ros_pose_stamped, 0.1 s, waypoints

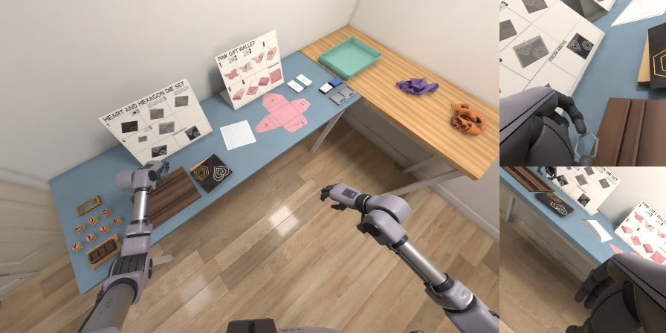R 350 -340 137, 0 0 -100, 77 64 0, 30, tips 15 24 125, 22 69 125, 5 70 125, -13 70 122, -33 70 109. L 555 418 30, -1 0 -100, -99 13 1, 16, tips 15 -24 109, 23 -66 110, 5 -44 68, -12 -41 60, -27 -38 55. Base. Head -3 66. Camera 219 -3 831, 41 -2 -91, -5 -100 0
right_pose: {position: {x: 0.3498, y: -0.3404, z: 0.1372}, orientation: {x: -0.423, y: -0.906, z: 0.000, w: 0.000}}
right_gripper: {position: 0.0301}
right_thumb: {thumb_x: 0.0154, thumb_y: 0.0244, thumb_z: 0.1248}
right_index: {index_x: 0.0225, index_y: 0.0695, index_z: 0.1253}
right_middle: {middle_x: 0.0050, middle_y: 0.0696, middle_z: 0.1254}
right_ring: {ring_x: -0.0128, ring_y: 0.0698, ring_z: 0.1216}
right_little: {little_x: -0.0329, little_y: 0.0701, little_z: 0.1094}
left_pose: {position: {x: 0.5554, y: 0.4179, z: 0.0301}, orientation: {x: 0.660, y: -0.751, z: -0.004, w: 0.002}}
left_gripper: {position: 0.0155}
left_thumb: {thumb_x: 0.0154, thumb_y: -0.0243, thumb_z: 0.1086}
left_index: {index_x: 0.0226, index_y: -0.0659, index_z: 0.1096}
left_middle: {middle_x: 0.0050, middle_y: -0.0437, middle_z: 0.0683}
left_ring: {ring_x: -0.0115, ring_y: -0.0411, ring_z: 0.0604}
left_little: {little_x: -0.0273, little_y: -0.0384, little_z: 0.0550}
base: {forward: 0.0000, left: 0.0000, turn_left: 0.000}
head: {pan: -0.052, tilt: 1.150}

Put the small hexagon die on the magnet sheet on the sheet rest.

right_pose: {position: {x: 0.3506, y: -0.3410, z: 0.1372}, orientation: {x: -0.423, y: -0.906, z: 0.000, w: 0.000}}
right_gripper: {position: 0.0302}
right_thumb: {thumb_x: 0.0155, thumb_y: 0.0244, thumb_z: 0.1248}
right_index: {index_x: 0.0227, index_y: 0.0701, index_z: 0.1260}
right_ring: {ring_x: -0.0130, ring_y: 0.0699, ring_z: 0.1216}
right_little: {little_x: -0.0332, little_y: 0.0707, little_z: 0.1097}
left_pose: {position: {x: 0.5587, y: 0.3514, z: 0.0312}, orientation: {x: 0.670, y: -0.743, z: -0.003, w: 0.004}}
left_gripper: {position: 0.0114}
left_thumb: {thumb_x: 0.0155, thumb_y: -0.0269, thumb_z: 0.1074}
left_index: {index_x: 0.0226, index_y: -0.0628, index_z: 0.1085}
left_middle: {middle_x: 0.0050, middle_y: -0.0437, middle_z: 0.0688}
left_ring: {ring_x: -0.0114, ring_y: -0.0402, ring_z: 0.0610}
left_little: {little_x: -0.0271, little_y: -0.0385, little_z: 0.0549}
base: {forward: 0.0000, left: 0.0001, turn_left: 0.000}
head: {pan: -0.054, tilt: 1.150}
